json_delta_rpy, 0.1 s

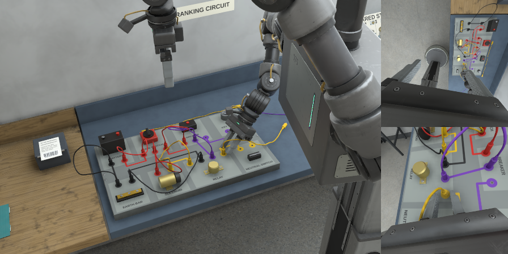R 252 -356 55, 59 26 -76, 40 -92 0, 28. L 450 -80 590, 0 0 -100, 0 -100 0, 110. Base. Camera 470 828 1135, -6 -78 -63, -99 12 -5

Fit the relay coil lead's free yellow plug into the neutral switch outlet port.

{"right": {"position": {"x": -16.7, "y": -1.9, "z": 14.0}, "rotation": {"roll": -0.4, "pitch": 1.0, "yaw": 0.0}}}
